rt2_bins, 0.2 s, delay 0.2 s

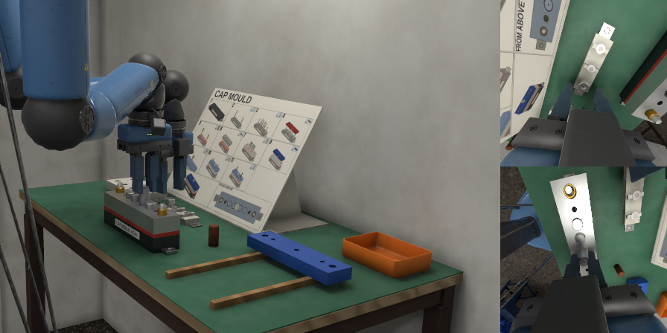R 318 -17 107, 0 0 -100, 100 0 0, 19. L 447 109 64, 0 0 -100, -98 -21 0, 42. Base. Camera -248 -1121 415, 59 78 -21, 81 -59 4

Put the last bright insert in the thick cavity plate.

0 128 128 120 128 128 128 254 128 128 128 128 128 128 140 128 128 128
